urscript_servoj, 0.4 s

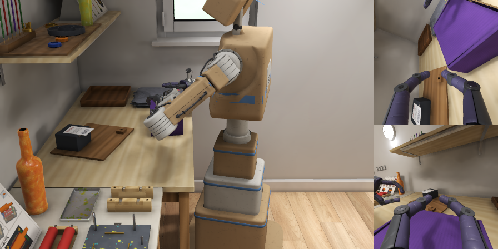R joints -18 38 -10 120 -11 14 127, 395 -191 196, 74 66 11, 67 -73 -12, 14, tips 0 -16 146, 0 15 147. L joints 51 41 -87 131 2 -51 87, 392 32 166, 64 -63 -44, -60 -4 -80, 23, tips 0 20 146, 0 -20 146. Torso joints 478. Base. Camera -209 1673 833, 24 -89 -40, -97 -26 -1
servoj([-0.3097, 0.6639, -0.1685, 2.0874, -0.1974, 0.2493, 2.2225]) # right
rq_move(227) # right
set_thumb([0.000, -0.016, 0.146]) # right
set_index([0.000, 0.015, 0.147]) # right
servoj([0.8926, 0.7084, -1.5167, 2.2822, 0.0409, -0.8891, 1.5187]) # left
rq_move(208) # left
set_thumb([0.000, 0.020, 0.146]) # left
set_index([0.000, -0.020, 0.146]) # left
set_torso([0.478])
set_base([0.000, 0.000, 0.0000])

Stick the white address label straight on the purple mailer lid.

rq_move(226) # right
servoj([0.8667, 0.7710, -1.5102, 2.2694, 0.0945, -0.7971, 1.4250]) # left
rq_move(206) # left
set_index([0.000, -0.020, 0.147]) # left
set_base([0.000, 0.000, -0.0001])
